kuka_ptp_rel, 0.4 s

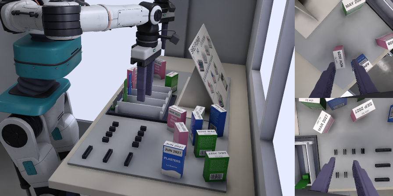R joints 103 46 -101 108 -82 85 76, 436 -195 161, 0 1 -100, -26 -97 -1, 42. L joints 95 68 -91 112 92 -94 1, 413 336 160, 0 2 -100, -68 -74 -2, 42. Torso joints 389. Base. Camera 584 -1228 632, -12 90 -42, 99 15 5

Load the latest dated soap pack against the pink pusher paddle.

R: PTP_REL {A1 -0.61, A2 -4.20, A3 -2.20, A4 -20.91, A5 1.50, A6 0.19, A7 17.51}
L: PTP_REL {A1 -1.37, A2 0.08, A3 -0.42, A4 -3.29, A5 -0.03, A6 1.60, A7 -1.27}
